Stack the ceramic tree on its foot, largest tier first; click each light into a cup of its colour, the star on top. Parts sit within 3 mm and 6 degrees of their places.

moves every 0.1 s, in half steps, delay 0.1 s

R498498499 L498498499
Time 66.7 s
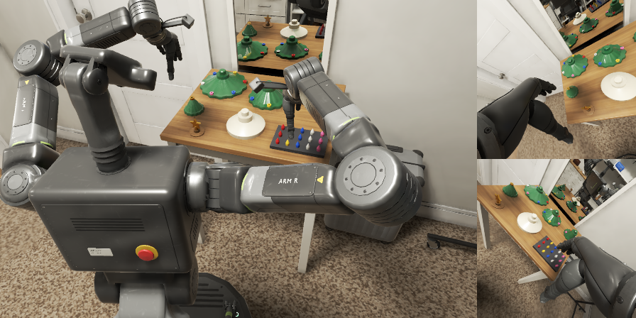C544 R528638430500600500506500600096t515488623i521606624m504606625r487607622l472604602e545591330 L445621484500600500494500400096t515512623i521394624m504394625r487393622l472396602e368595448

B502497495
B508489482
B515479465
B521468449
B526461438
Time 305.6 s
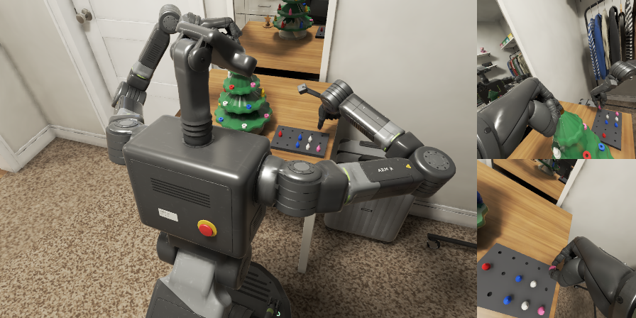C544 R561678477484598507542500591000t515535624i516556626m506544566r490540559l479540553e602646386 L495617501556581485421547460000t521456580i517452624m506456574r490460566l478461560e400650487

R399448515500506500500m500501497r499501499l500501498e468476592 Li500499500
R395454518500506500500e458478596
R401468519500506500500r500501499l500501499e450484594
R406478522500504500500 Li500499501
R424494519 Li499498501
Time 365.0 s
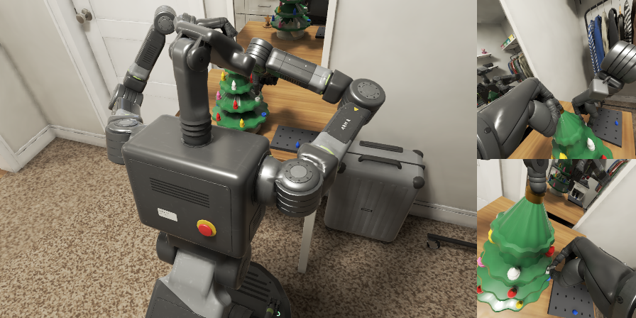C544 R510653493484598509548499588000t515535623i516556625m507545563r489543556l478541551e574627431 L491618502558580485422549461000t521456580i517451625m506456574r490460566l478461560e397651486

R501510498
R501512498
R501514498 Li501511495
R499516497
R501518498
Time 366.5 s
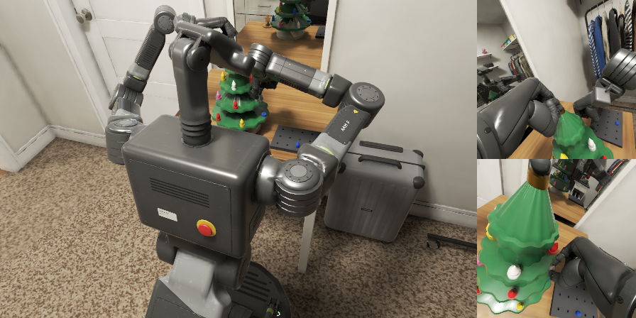C544 R511656493483598510548499588005t515531624i516558625m507545563r489543556l478541551e575629429 L491617503558580485422549461000t521456580i518453624m506456574r490460566l478461560e397651486

R545482470500498500500t500495500i499508500m500497504r500499504l500499503 L505516496
R557494457t500497500m500499507r500498507l501497504e554500450
R564512445498496499500l501498505 Li499508496
R565534436498496499500i500501500m499500504r500501504l500500503
R563550435498494499500t500500501m499500502r500500502l501500503
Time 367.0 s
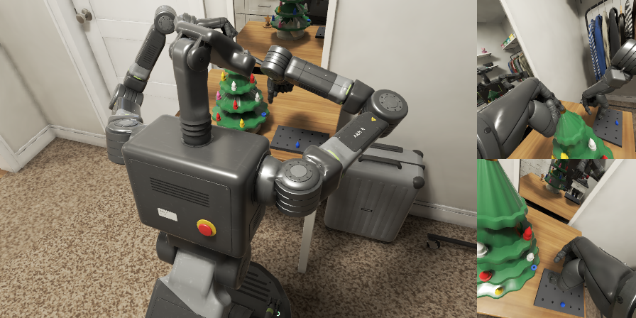C544 R524656483484598509546499589013t515527624i515566625m507543570r490541563l478539556e585629420 L491618503557581485422548460000t521456580i522457623m506456574r490460566l478461560e397651486

R560560436498494499500m500500502r500500502 Li496505498
R558564436498494499500m500500502l501500502 Li496504498
R551568439498496499500m500500502 Li497504498
R542566451498496499500m500501502r500499501l500500501 Li499503499
R530562464e522522439
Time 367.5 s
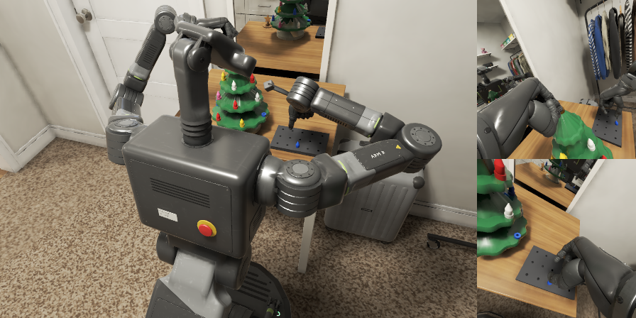C544 R539674466484598508542500591013t515527625i515567625m506543573r490541565l479539559e600641394 L491618502557581485422548461000t521456580i518456623m506456574r490460566l478461560e397651486

R520552477498498499500
R509540489
R503530495
R501516498
hold
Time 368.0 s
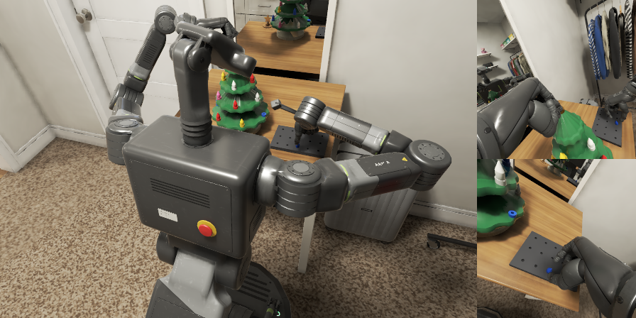C544 R542683463484599507541500591014t515527625i515567625m507543574r490540566l478539560e602645389 L491618502557581485422548461000t521457580i518456623m506456574r490460566l478461560e397651486

R500498500 Li499503499
hold
Li498502499
Li498500500
R500506500t500506500i500496500 L503512499i497500500
R499518502 L503508499i497499500
R499526502t500506500i500496500 L503506499
R498524499t500506499i500496500 L503502499
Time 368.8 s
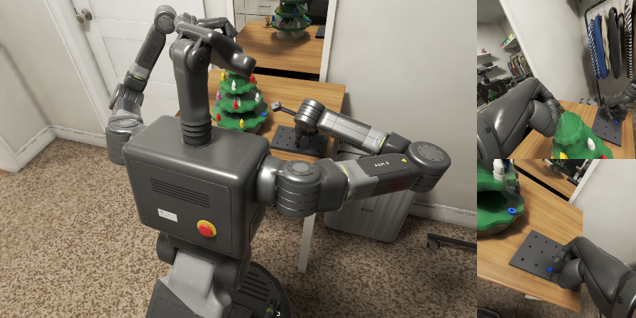C544 R542686463484599507541500591007t515532625i515564625m507543574r490540566l478539560e602647388 L491618502557581485421548461000t521456580i518455624m506456574r490460566l478461560e398651487

R499514497t500505499i500496500 L503500499
Rt500505500i500495500 Li497499500
Rt500499500i501495500
R500500500i501495500 Li496498500
Rt500504499i500497499
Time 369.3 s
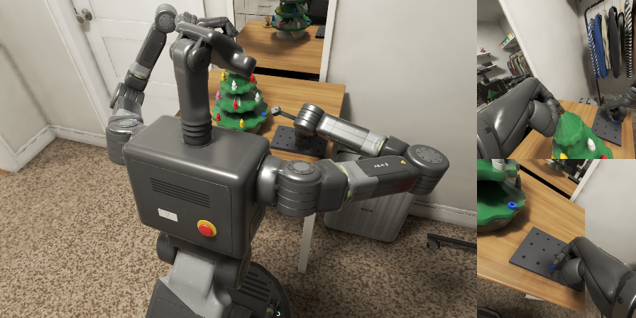C544 R542688463484599507541500591001t515535625i516559626m507543574r490540566l478539560e602648388 L492617502556581485421547461000t521456580i518455624m506456574r490460566l478461560e398650487

Rt501511497i501493497m500500498r500500498l500500498
R499498497t502517495i502489496m500500497r500500497l501500497 Li496497501
R499490497i502488495m500500497
R500482500t501515495m500500497r500500497l501501497
R499474502i502486495m500500497r500500497 Li496496501
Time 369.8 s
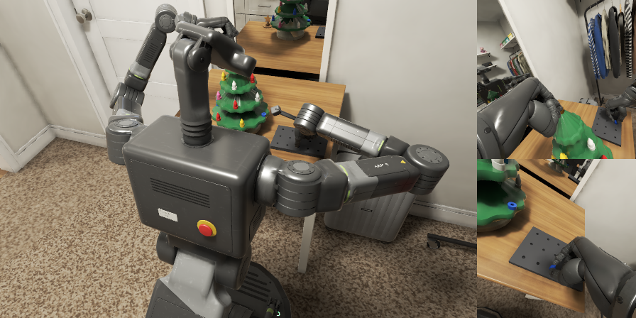C544 R542688463484599507541500591000t515537624i516558625m507544571r490540563l479539557e602647388 L492617502556581485421547461000t521456580i517454624m506456574r490460566l478461560e398650487

R494462506i502487495m500500497l501501498
R490450513m500500497r500501497l500500498 Li495496501
R482440527500502500500e488470544
R471436543500504500500m500500497r500501497l500500498e478466566 Li496498500
R460436558500504500500
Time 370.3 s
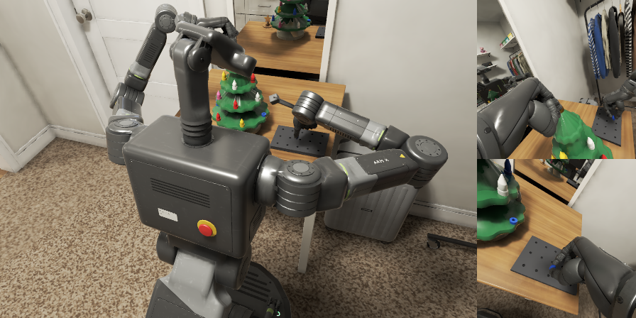C544 R540678466484599507541500591000t515537624i516558625m507544567r490541559l479540554e600643393 L492618502556581485421547461000t521456580i517451625m506456574r490460566l478461560e398650487

R452444567500504500500t502514495m500500497r500501498l500501498
R449456568500504500500 Li496497500
R447472560 Li496499500
R452488546502502501500m500501498r500501499l500501499 Li495496501
R459500532502502501500 Li497501499
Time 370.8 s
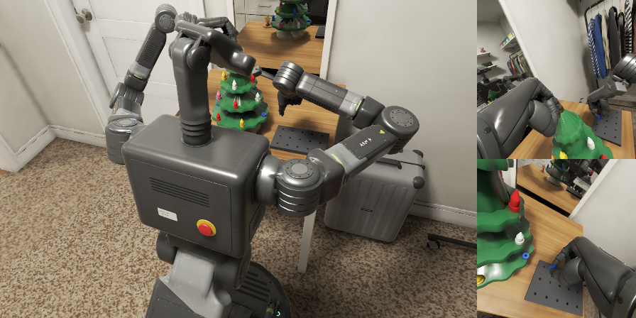C544 R527665484484599507544501590000t515537624i516558625m507544564r490542557l478541551e587636417 L492618503556581485421547461000t521456580i517449625m506456574r490460566l478461560e398650486

R470506520e476496530 Li497501499
R480508511
R489504507 Li497501500
hold
R499500497 Li498502499
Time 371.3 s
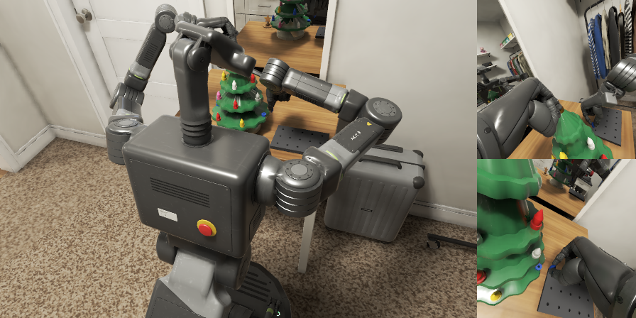C544 R521667488484598507545500589000t515537624i516558625m507545562r490542556l478542551e584636422 L491618502556581485421547461000t521456580i517451625m506456574r490460566l478461560e398650487

Li498502499
Li498502499
hold
hold
Li498502499
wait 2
R489500503 Li498502499
R477500508501500498500
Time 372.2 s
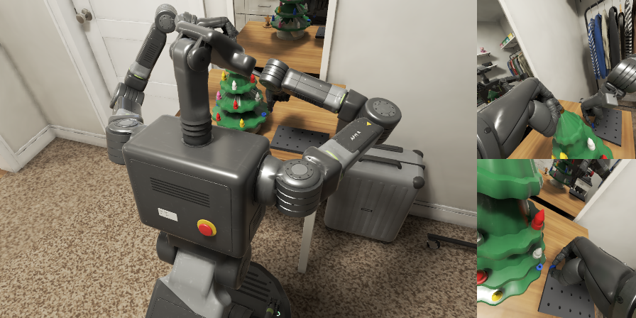C544 R520667489484598508545500589000t515537624i516558625m507545562r490542556l478542551e583636422 L492618503556581485421547461000t521456580i517453624m506456574r490460566l478461560e398650487

R471504511
R474504508
R484508504
R492506502
R497508501
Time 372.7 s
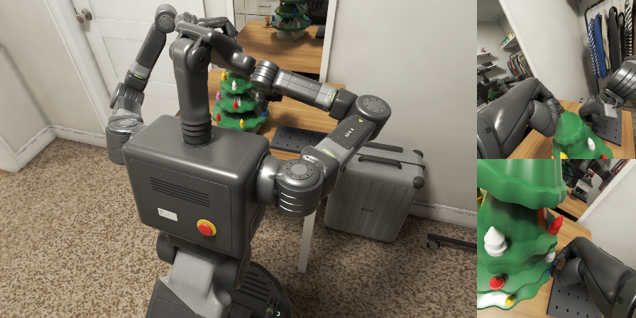C544 R515669491485599508545500589000t515537624i516558625m507545562r490542556l478542551e579637427 L492618503556581485421547461000t521456580i517453624m506456574r490460566l478461560e398650487

R499508497 Li499503499
R499512497
R501514498 L502502497
R501518498t503514495 L499506497i498501499
R499520497 L499508497i498500499
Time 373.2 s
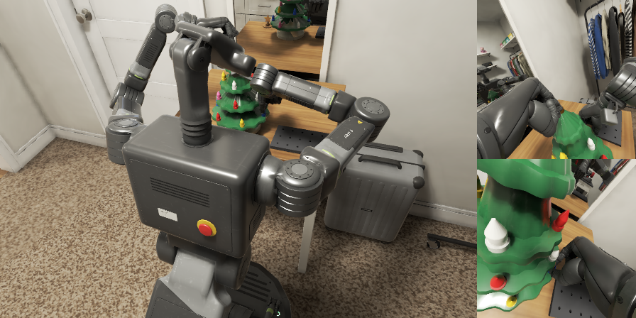C544 R514671491485599508545499589000t515537624i516558625m507545562r490542556l478542551e579638426 L492618502556581485421547461000t521456580i517454624m506456574r490460566l478461560e398650487

R498516499 L498508499
R497512501 L499506502i498501499
R497504501 L499500502
R498498499 L499492502
R499498497 L500492500
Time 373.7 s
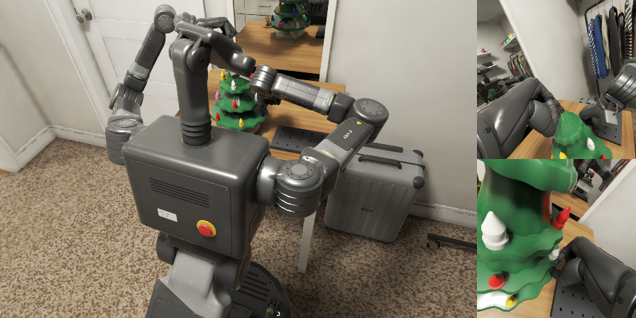C544 R514672492485598508545499589000t516537624i516558625m507545562r490542556l478542551e578639427 L491617503556581485421547461000t521457580i518455623m506456574r490460566l478461560e398650487

L502492497i497498500
hold
Li498497501
Li499497501
Li500498501
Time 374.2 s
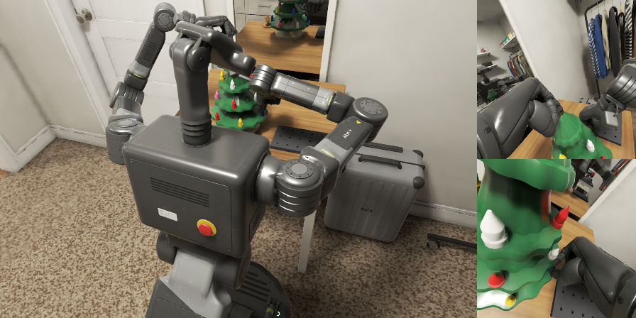C544 R513672492485599508545500589000t516537624i516558625m507545562r490542556l478542551e578639427 L491617503556581485421547461000t521457580i517454624m506456574r490460566l478461560e398650487

hold
L504498498
Li500499500
hold
hold
R501498498t501507498i501493498 L501488498i500501500
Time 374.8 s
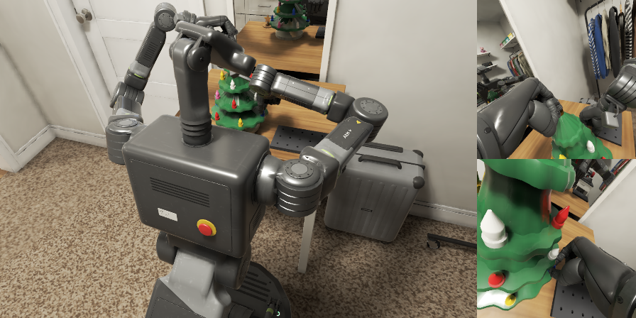C544 R513672492485599508545500589000t516537624i516558625m507545562r490542556l478542551e578639427 L491617503556581485421547461000t521456580i518453624m506456574r490460566l478461560e398650487

Rt499500500i500499500 L501480498i499500500
Rt500499500i500501500 L502482497i500501500
Rt500498500i500502500 L502492497i500499500
Rt500498500i500502500 Li500498501
R502498497t500498500i500503500
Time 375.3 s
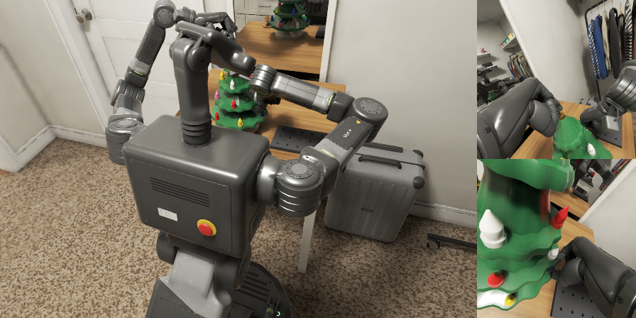C544 R513672492485599508545500589003t516535624i516560625m507545562r490542556l478542551e578639427 L491614503556581485421547461000t521456580i518454624m506456574r490460566l478461560e399648488

Rt499492500i499507500m500499504r500500503l500499503
Rr500499504
Ri499504500m500499508r500497504l501498506
Rt500498500m499500505r500498505l501499504
R504496498r500500504l500500503 L495498497
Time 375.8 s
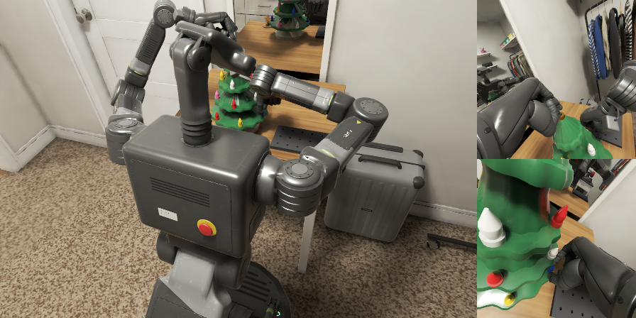C544 R514672491485599508545500589013t515527624i515567625m507544570r490540561l478540556e578639427 L491614503556581485421547461000t521456580i517452625m506456574r490460566l478461560e399648488

R511490493m500500502r500500504l500500502 L481494493501498503500
R521482487m500500502 L462496490501496505500
R533478480500498500500m500500502r500500502e527484474 L442504485501494510500
R543478474500494500500m500500502l500500501 L425518482501492514500
R557480466500488500500m500500502 L414528481501490519500
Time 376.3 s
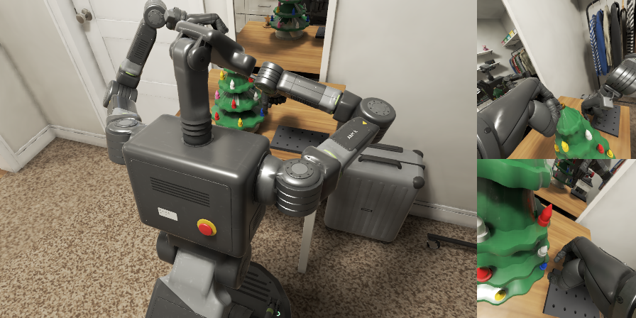C544 R519669489485599508544500590014t515527624i515567625m506543572r490540565l478540558e581638424 L482615502553584487420543458000t521456580i517452625m506456574r490460566l478461560e393647486

R571486458500484500500m500500502 L414536481500488523500
R581494452500480500500 L425542482500486523500
R580502449499478502500l501499501 L437552485500486523500
R573508454499480502500 L447566488499486525500
R559510462500486500500 L453578489500486528500
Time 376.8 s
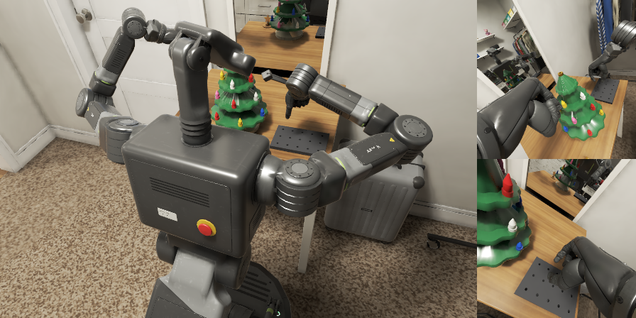C544 R538667477483598505528500596014t515527624i515567625m506543574r490540566l479539560e598639400 L460629498535593493419526448000t521456580i517452625m506456574r490460566l478461560e372647473

R544508472500490500500 L460594489501484531500
R527506481e515496462 L468602491502484529500
R513502489500498500500 L477608491500484528500e462496462
L483604493499484525500e473498471
L488594493501486522500
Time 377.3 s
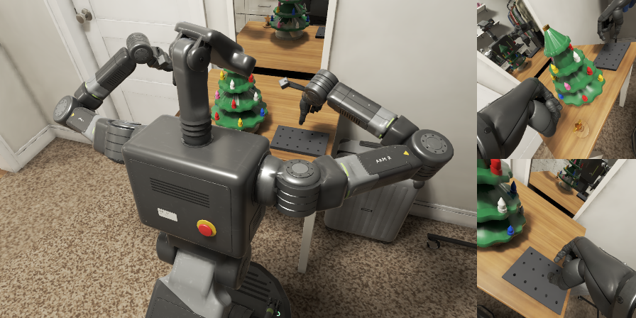C544 R545669473483598504523500597014t515527624i515567625m506543574r490540566l479539560e602638391 L452655496512599496423507436000t521456580i517452625m506456574r490460566l478461560e361646463

L491580495502490517500
L496560495500494512500
L499538497500496507500
L499518497
hold
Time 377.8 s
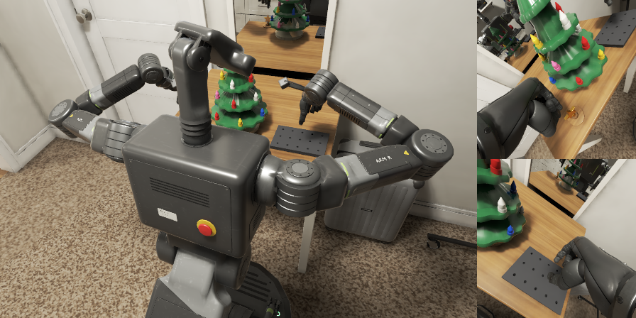C544 R545669473483599504524500597014t515527624i515567625m506543574r490540566l479539560e602638391 L450669496502600497427500432000t521456580i517452625m506456574r490460566l478461560e360648461

hold
hold
L501496498
hold
Lt500499505i499494502
Lt498505525i497477504
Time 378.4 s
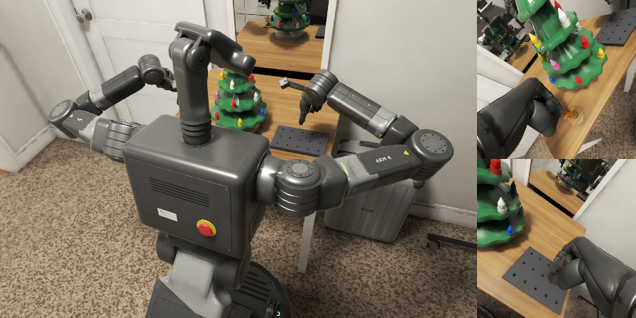C544 R545669473483599504524500597014t515527624i515567625m506543574r490540566l479539560e602638391 L450670496502600497427500432000t521456580i517452625m506456574r490460566l478461560e359648461

Lt496527541i497458502
Lt495551536i499456499l501500500
Lt496548519i500462495
Lt498532503
Lt499513498
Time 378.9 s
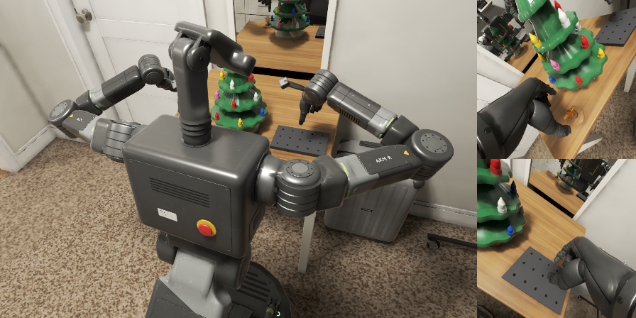C544 R545669473483599504524500597014t515527624i515567625m506543574r490540566l479539560e602638391 L450670496502600497427500432060t516504625i515401626m506456574r490460566l478461560e360648461

hold
Lt500502499
Lt500495501i500502500
L499500497500492500500t500488502i500507502
L499504497500482500500t500484501i500511501
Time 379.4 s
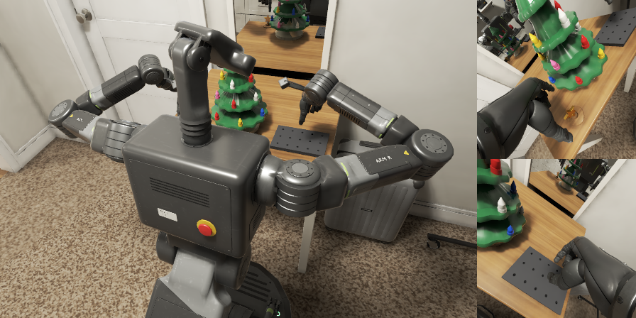C544 R545669473483599504524500597014t515527624i515567625m506543574r490540566l479539560e602638391 L450670496502600497427500432068t515509624i515396624m506456574r490460566l478461560e360648461

L501508498500472500500t500487500i500515501
L501508498500466500500t500490500i500513500
L501506498500464500500t500489500i500512500
L499506497502466501500t500485500i500512500
L499508497502468501500t500487500i500512500
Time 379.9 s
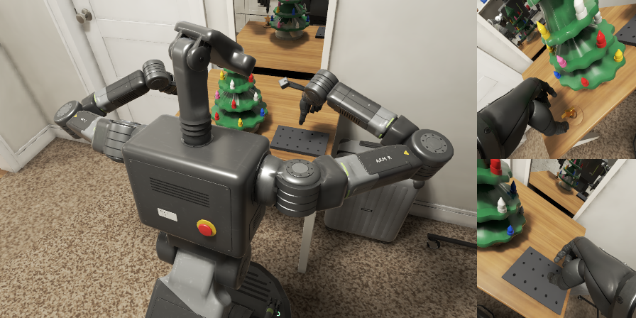C544 R545669473483599504524500597014t515527624i515567625m506543574r490540566l479539560e602638391 L450672496503600498450500413034t515486625i515418625m506456574r490460566l478461560e363651464

L499508497500472500500t500490500i500512500
L499508497500482500500t500500499i500503500r500500499
L499506497t500503500i500501500
L499508497t500498500i500503500
L501508498t500496500i500506500m500500499l501500499
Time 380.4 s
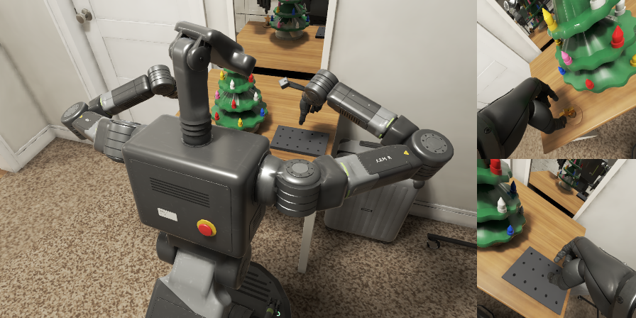C544 R545669473483599504524500597014t515527624i515567625m506543574r490540566l479539560e602638391 L450674496503600499462500407024t515481624i515426625m506456574r490460566l478461560e365654465

Lt500499500i500501500m500500499l501500500
Lt500499500i500501500m500500501
Lt500494499i500506499m500500499l500500499
L499498497t499500500i500501500m500500501r500500501l499500500
Lt500495499i500505499m500500499r500499500l500500499
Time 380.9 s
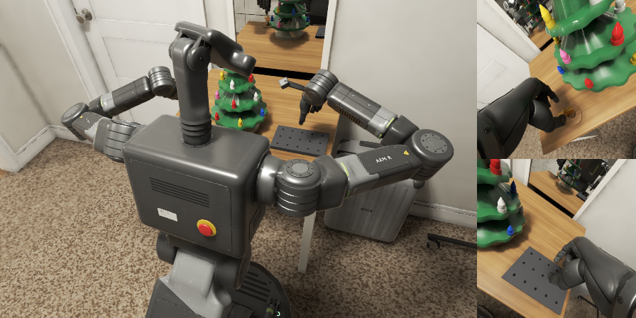C544 R545669473483599504524500597014t515527624i515567625m506543574r490540566l479539560e602638391 L450675496503600499462500407015t515475624i515432625m506457574r490460566l479461559e365654465

Lt500501500i500498500m500500501l500500501
L498498499
Lt500502501
hold
Lr500501500
hold
L499498497
L499504497t500494500i500503501
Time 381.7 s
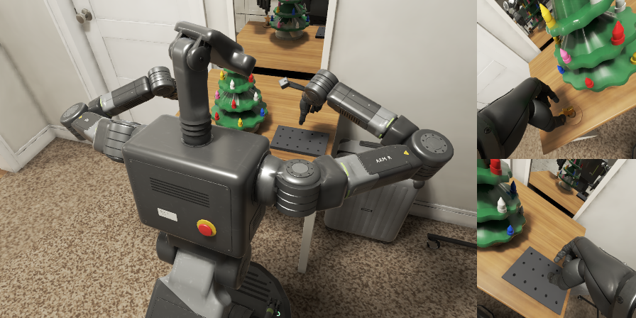C544 R545669473483599504524500597014t515527624i515567625m506543574r490540566l479539560e602638391 L450676496503600499462500407017t515476625i516431625m506457574r490460566l478461560e365654465

L499520497
L499532497t500494500i500504500
L499536497t500495500i500507500
L499532497t500495500i500507500
L499524497t500495500i500506500
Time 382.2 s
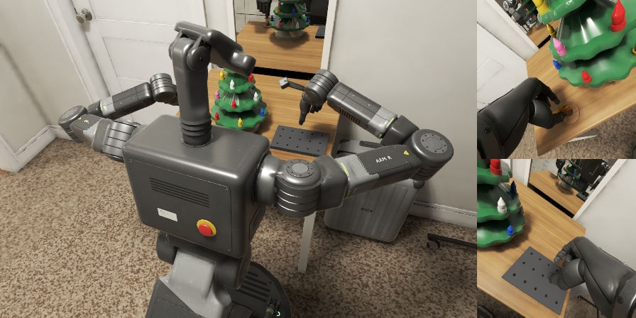C544 R545669473483599504524500597014t515527624i515567625m506543574r490540566l479539560e602638391 L450682496503600499462500407007t515468625i516437626m506457574r490460566l478461560e363655463

L501514498t500495500i501507500
Lt500495500i501507500
Lt500495500i501507500
Lt500496499i501505498l500500499
L499498497t501490496i502511495m500500498r500499498l500500498
